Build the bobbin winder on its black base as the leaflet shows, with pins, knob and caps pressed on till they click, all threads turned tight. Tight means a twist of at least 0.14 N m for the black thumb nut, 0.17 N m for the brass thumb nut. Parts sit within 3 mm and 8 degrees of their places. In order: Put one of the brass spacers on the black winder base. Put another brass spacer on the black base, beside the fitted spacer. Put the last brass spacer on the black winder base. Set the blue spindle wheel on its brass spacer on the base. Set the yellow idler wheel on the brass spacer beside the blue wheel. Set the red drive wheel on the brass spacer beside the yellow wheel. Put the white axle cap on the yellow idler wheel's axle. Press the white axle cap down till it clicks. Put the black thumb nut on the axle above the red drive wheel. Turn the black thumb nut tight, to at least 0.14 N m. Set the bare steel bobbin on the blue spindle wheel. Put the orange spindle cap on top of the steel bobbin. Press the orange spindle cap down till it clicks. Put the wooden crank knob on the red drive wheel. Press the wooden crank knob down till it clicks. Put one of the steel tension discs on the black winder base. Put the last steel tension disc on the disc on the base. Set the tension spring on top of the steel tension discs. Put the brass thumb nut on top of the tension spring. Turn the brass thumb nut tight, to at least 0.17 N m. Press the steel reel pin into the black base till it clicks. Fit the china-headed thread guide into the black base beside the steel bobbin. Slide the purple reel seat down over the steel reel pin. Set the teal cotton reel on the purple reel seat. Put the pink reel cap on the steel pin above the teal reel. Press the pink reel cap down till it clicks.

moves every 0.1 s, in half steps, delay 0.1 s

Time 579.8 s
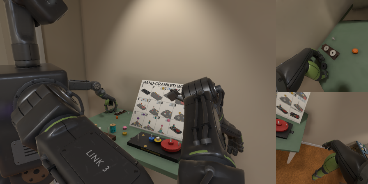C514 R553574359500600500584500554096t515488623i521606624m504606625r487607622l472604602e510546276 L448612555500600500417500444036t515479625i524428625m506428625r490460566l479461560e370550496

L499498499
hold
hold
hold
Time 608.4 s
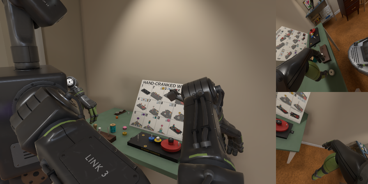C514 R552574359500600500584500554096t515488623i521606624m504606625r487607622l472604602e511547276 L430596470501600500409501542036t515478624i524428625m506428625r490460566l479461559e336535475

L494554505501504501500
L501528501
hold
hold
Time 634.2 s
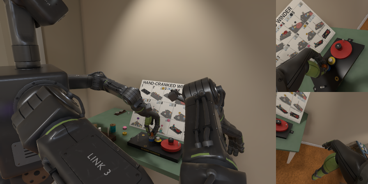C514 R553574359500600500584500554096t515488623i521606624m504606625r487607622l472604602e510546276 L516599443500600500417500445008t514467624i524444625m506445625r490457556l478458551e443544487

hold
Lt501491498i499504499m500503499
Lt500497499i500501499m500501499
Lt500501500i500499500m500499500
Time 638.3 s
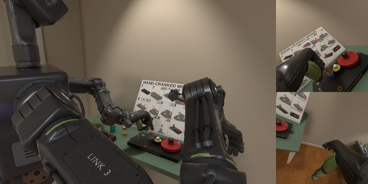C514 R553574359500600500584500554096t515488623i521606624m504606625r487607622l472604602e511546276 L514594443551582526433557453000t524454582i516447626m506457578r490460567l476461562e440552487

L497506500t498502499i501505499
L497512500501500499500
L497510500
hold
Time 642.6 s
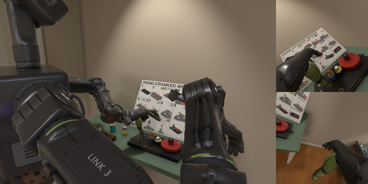C514 R553574359500600500584500554096t515488623i521606624m504606625r487607622l472604602e510546276 L513591443551582525432557454096t515511623i524399626m506394626r490460566l478461559e438551488

L450502525499516511500t500487500i500507499m500511500e441474533
L453500523498514510500t500490500i500508499m500511500e439474533
L456502523498514510500t500488500i500510500m500512500e436474530
L455502524499514511500t500487500i500511500m500512500e433476524
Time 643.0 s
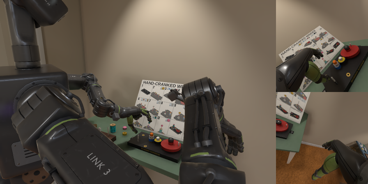C514 R553574359500600500584500554096t515488623i521606624m504606625r487607622l472604602e510546276 L503592449547586520423551462070t515493625i524409626m506409626r490460566l478461559e425546496

L452502524501516510500t500489500i500511500m500512500e426476523
L453502523501516510500t500491500i500511500m500512500e427474520
L455502524499514511500t500500499i500501500m500502500e425474516
L455500524499514511500t500495499i500504500m500503499r500499498l501499499e423476510
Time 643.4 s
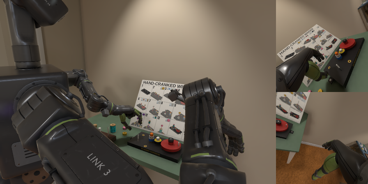C514 R553574359500600500584500554096t515488623i521606624m504606625r487607622l472604602e510546276 L493593453542590515415545471041t515480625i523424626m506424626r490460566l478461559e410541501

L455502524499514511500t500500499r500499500l501500500e419476508
L453502523498516510500t500495499i500505499m500505499r500500499l501500499
L453504523498516510500t500500501i500503500m500503501r500500501l500500501
L453502523501514510500t500499500m500501500
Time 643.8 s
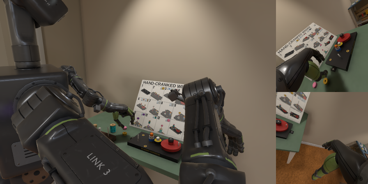C514 R553574359500600500584500554096t515488623i521606624m504606625r487607622l472604602e511546276 L483594458536593510409537481035t515477624i523428625m506427625r490459565l479461559e393536503

L456502523501514510500t500503500i500499500m500499500r500500501
L456502523499516511500t499500500i500501500m500501500
L456502523499516511500t500500501
L455502521499514511500i500501500
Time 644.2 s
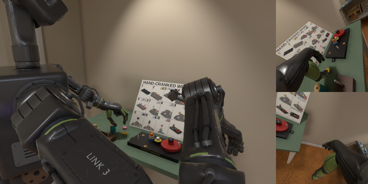C514 R553574359500600500584500554096t515488623i521606624m504606625r487607622l472604602e511546276 L473595463529595507405530491034t515478624i524429625m506428625r490460566l478461560e375533500

L455504521499514511500
L456504523501514510500
L458502524501514510500
L456502523499516511500
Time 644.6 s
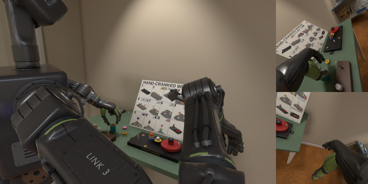C514 R553574359500600500584500554096t515488623i521606624m504606625r487607622l472604602e511546276 L464596468522597504402522501032t515477625i523430625m506430625r490460566l478461560e361534494

L456502523499516511500
L456504523501516510500
L455504521499516511500
L455504521499516511500
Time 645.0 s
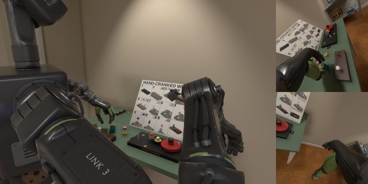C514 R553574359500600500584500554096t515488623i521606624m504606625r487607622l472604602e511546276 L454597473515599501402515512032t515477625i523430625m506430625r490460566l478461560e350536488

L456504520499516511500
L458504522499516511500
L458504522501516510500
L459502520501514510500
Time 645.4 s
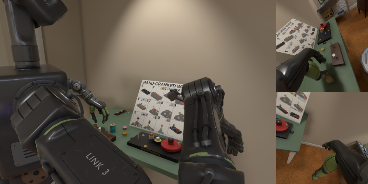C514 R553574359500600500584500554096t515488623i521606624m504606625r487607622l472604602e511546276 L444598478507600499403507523032t515477625i523430625m506430625r490460566l478461560e344537483

L462502518501512510500
L478500511501508507500
L493500504500504503500
hold
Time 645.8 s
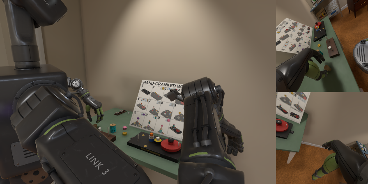C514 R553574359500600500584500554096t515488623i521606624m504606625r487607622l472604602e511546276 L437598482501600500405501532032t515477625i523430625m506430625r490460566l478461560e341537481

hold
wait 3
L501500499
hold
hold
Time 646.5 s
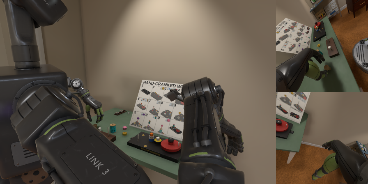C514 R553574359500600500584500554096t515488623i521606624m504606625r487607622l472604602e511546276 L437599482500600500405501532032t515477625i523430625m506430625r490460566l478461560e342537481

hold
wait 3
L501516504
L502530506
L502534506
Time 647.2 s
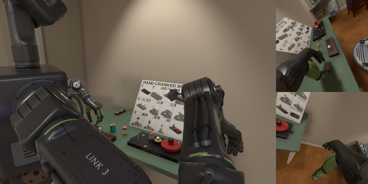C514 R553574359500600500584500554096t515488623i521606624m504606625r487607622l472604602e511546276 L437601482500600499405500532032t515477625i523430625m506430625r490460566l478461560e342537481

L501530501
L500518500
hold
hold
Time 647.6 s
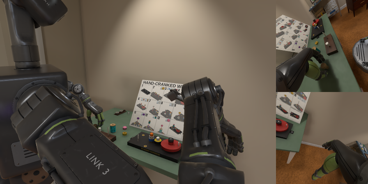C514 R553574359500600500584500554096t515488623i521606624m504606625r487607622l472604602e511546276 L437607482500600499405500532032t515477625i523430625m506430625r490460566l478461560e344536483

L500498500t500494500i500505500m500505500
hold
Lt500494500i500505500m500505500
Lt500494500i500505500m500505500
Lt500494500i500505500m500505500
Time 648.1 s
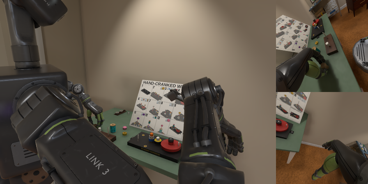C514 R553574359500600500584500554096t515488623i521606624m504606625r487607622l472604602e511546276 L437607482500600499405501532021t515471625i523435625m506435625r490460566l478461560e344536483

Lt500494500i500505500m500505500
Lt500497499i500501500m500501500
Lt500492497i499503499m500503498r500500499l500500499
Lt501486495i499506498m500505497r500500497l501500497
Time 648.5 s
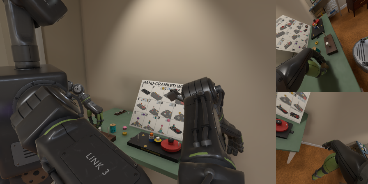C514 R553574359500600500584500554096t515488623i521606624m504606625r487607622l472604602e511546276 L437606482500600500405501532016t515469625i524437626m506438626r490460566l478461560e344536483

Lt501484495i499508498m500507497
Li499508497r500500497l501499497
Lm500507497r500500497l501499497
hold
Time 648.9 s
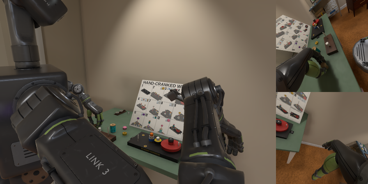C514 R553574359500600500584500554096t515488623i521606624m504606625r487607622l472604602e511546276 L437607482500600499405501532014t515467624i524438625m507438625r490460563l479460556e344536483

Lt502485495r500500497l500500498
hold
L500496500m499507497r500499497l500500498
L500482500
L500464500
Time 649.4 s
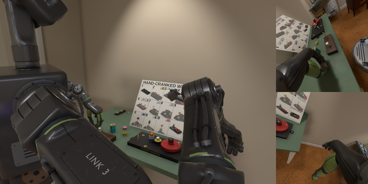C514 R553574359500600500584500554096t515488623i521606624m504606625r487607622l472604602e511546276 L437606482500600500405501532014t515467624i524438625m507438625r490460559l479460553e344536483

L502438496r500499498l500499499e487508488
L509422489500498500500e493510493
L533442465500492500500
L559472437500486503500r499499499l500499499
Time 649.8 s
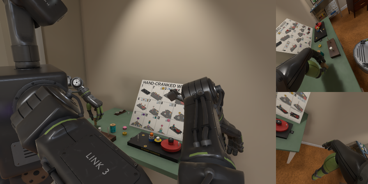C514 R553574359500600500584500554096t515488623i521606624m504606625r487607622l472604602e511546276 L438594482501600500405501532014t515466624i524438625m506438625r490458557l478459552e342538481

L574490424500484503500
L578494422500484500500
L582496430499484499500
L586494437499482499500
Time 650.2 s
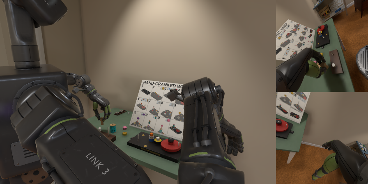C514 R553574359500600500584500554096t515488623i521606624m504606625r487607622l472604602e510546276 L452591467499600500402499522014t515466624i524438625m506438625r490458556l478458551e356534492

L590494444500482500500e646472547
L592494447500482500500
L595494450499482499500
L594496449499482499500
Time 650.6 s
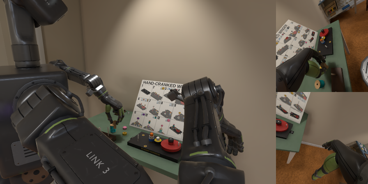C514 R553574359500600500584500554096t515488623i521606624m504606625r487607622l472604602e510546276 L472590455499600501400499509014t515466624i524438625m506438625r490457556l478458551e387528502

L594496449500484500500e641490487
L594494449500484500500t503486496e635490474
L592492450500484497500e624494462
L592494450500482497500
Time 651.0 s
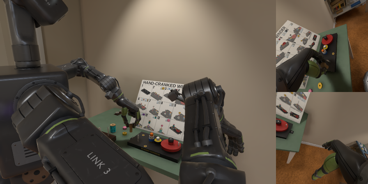C514 R553574359500600500584500554096t515488623i521606624m504606625r487607622l472604602e510546276 L493589444499600500400499497014t515466624i524438625m506438625r490457556l478458551e418526500

L593494454500482500500
L596494460500484500500
L598496469501484499500
L599496473500484497500e577502439
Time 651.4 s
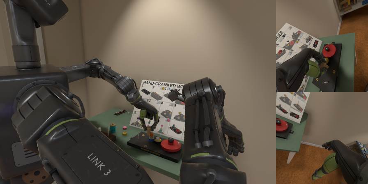C514 R553574359500600500584500554096t515488623i521606624m504606625r487607622l472604602e510546276 L514588433499600500401499484014t516467625i524438625m506439625r490457556l478458551e441527489

Re500500500 L601494475499484499500e573500432
L598494477500484497500e568506429
L582496481501488499500e555508435
L562492485501490499500
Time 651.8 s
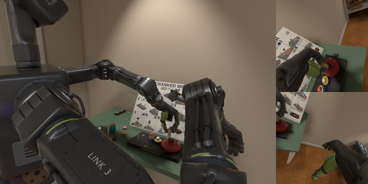C514 R553574359500600500584501554096t515488623i521606624m504606625r487607622l472604602e510546276 L536588427499600500404499472014t516467625i524438625m506439625r490457556l478458551e457528474

L533496495
hold
hold
hold
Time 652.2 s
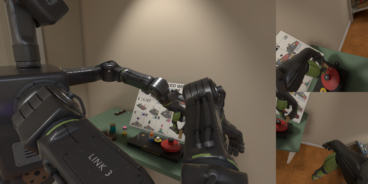C514 R553574359500600500584500554096t515488623i521606624m504606625r487607622l472604602e511546276 L545587425499600500405499468014t516467625i524438625m506439625r490457556l478458551e463528467

hold
hold
hold
L496496501
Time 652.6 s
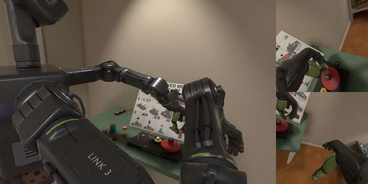C514 R553574359500600500584500554096t515488623i521606624m504606625r487607622l472604602e510546276 L545587425499600500405500468014t516467625i524438625m506439625r490457556l478458551e462528467

hold
hold
Lt501486495i498509497m500506498
L497498500
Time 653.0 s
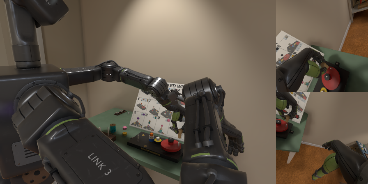C514 R553574359500600500584500554096t515488623i521606624m504606625r487607622l472604602e510546276 L544587426499600500405500468014t516467625i524438625m506439625r490457556l478458551e462528467

hold
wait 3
L497500500
L496504498
L495506497
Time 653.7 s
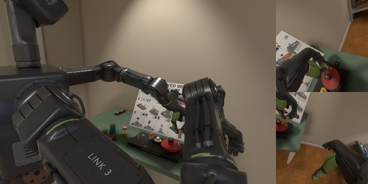C514 R553574359500600500584500554096t515488623i521606624m504606625r487607622l472604602e510546276 L544587425499600500405500468014t515467624i523438625m506439625r490457556l478458551e462528467

L495508497
L496508498
L496506498
L496506498
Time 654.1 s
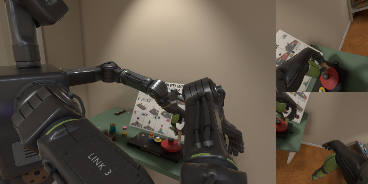C514 R553574359500600500584500554096t515488623i521606624m504606625r487607622l472604602e510546276 L544589425499600500405499468014t515467624i523438625m506439625r490457556l478458551e462529467

L496508498
L496508498
L497506500
L497504500
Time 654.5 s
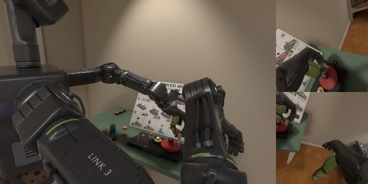C514 R553574359500600500584500554096t515488623i521606624m504606625r487607622l472604602e510546276 L544591424499600500405500468014t515467624i523438625m506439625r490457556l478458551e463531467

L499506501
L497506503
L496508501
L497508500
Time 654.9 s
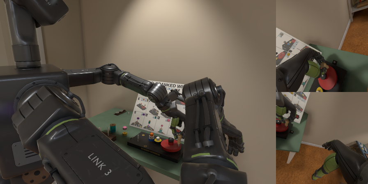C514 R553574359500600500584500554096t515488623i521606624m504606625r487607622l472604602e510546276 L544593424499600500405499468014t515467624i523438625m506439625r490457556l478458551e463532467

L497508500
L499508501
L496510501
L496508501
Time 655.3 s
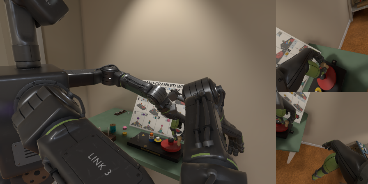C514 R553574359500600500584500554096t515488623i521606624m504606625r487607622l472604602e510546276 L544595424499600500405500468014t515467624i523438625m506439625r490457556l478458551e463533467

L497508500
L499506501
L497498500
hold
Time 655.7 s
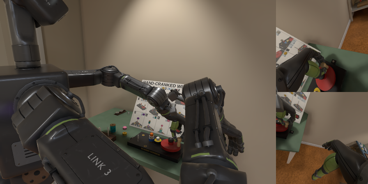C514 R553574359500600500584500554096t515488623i521606624m504606625r487607622l472604602e510546276 L544597424500600500405500468014t515467624i523438625m506439625r490457556l478458551e463534467

hold
hold
hold
hold
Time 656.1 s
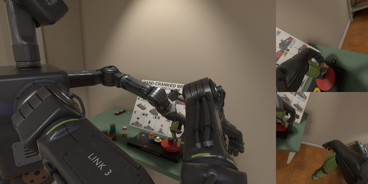C514 R553574359500600500584500554096t515488623i521606624m504606625r487607622l472604602e511546276 L544597424499600500405500468014t515467624i523438625m506439625r490457556l478458551e463534467

hold
hold
L496498498
hold
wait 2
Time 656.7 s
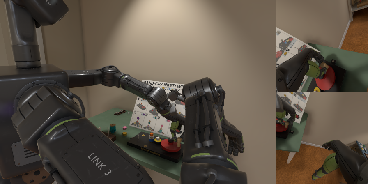C514 R553574359500600500584500554096t515488623i521606624m504606625r487607622l472604602e511546276 L543597424499600500405500468014t515467624i523438625m506439625r490457556l478458551e463534467

hold
Lt500493498i499504499m500503499
Lt499500500i500501500m500501500
Lt500502500i500498500m500498500
Lt500504500i500496500m500496500
Lt500506500i500493500m500493500r500501502l500501501
